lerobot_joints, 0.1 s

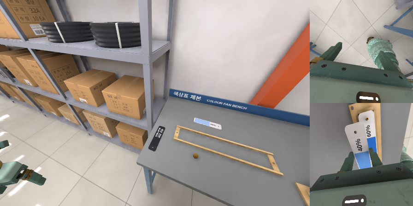R joints 70 116 -108 73 134 -66 -92, 78 -748 88, 0 0 -100, -84 54 0, 45. L joints 27 91 -37 124 109 -92 62, 327 418 127, 0 0 -100, 0 -100 0, 110. Torso joints 367. Base. Head -11 39. Camera 140 -17 575, 76 -15 -63, -20 -98 0
{"right_j1.pos": 70.1, "right_j2.pos": 115.6, "right_j3.pos": -107.8, "right_j4.pos": 72.5, "right_j5.pos": 134.3, "right_j6.pos": -65.8, "right_j7.pos": -92.3, "right_grip.pos": 41, "left_j1.pos": 26.9, "left_j2.pos": 90.9, "left_j3.pos": -36.5, "left_j4.pos": 124.4, "left_j5.pos": 109.3, "left_j6.pos": -92.0, "left_j7.pos": 62.3, "left_grip.pos": 100, "t1.pos": 367.2, "forward.pos": 0.0, "left.pos": 0.0, "turn_left.pos": 0.0, "pan.pos": -11.5, "tilt.pos": 39.0}

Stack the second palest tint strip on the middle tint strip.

{"right_j1.pos": 70.8, "right_j2.pos": 116.0, "right_j3.pos": -109.3, "right_j4.pos": 72.5, "right_j5.pos": 134.3, "right_j6.pos": -64.9, "right_j7.pos": -93.5, "right_grip.pos": 34, "left_j1.pos": 26.9, "left_j2.pos": 91.0, "left_j3.pos": -36.6, "left_j4.pos": 124.4, "left_j5.pos": 109.3, "left_j6.pos": -91.9, "left_j7.pos": 62.3, "left_grip.pos": 100, "t1.pos": 367.2, "forward.pos": 0.0, "left.pos": 0.0, "turn_left.pos": 0.0, "pan.pos": -11.5, "tilt.pos": 39.1}
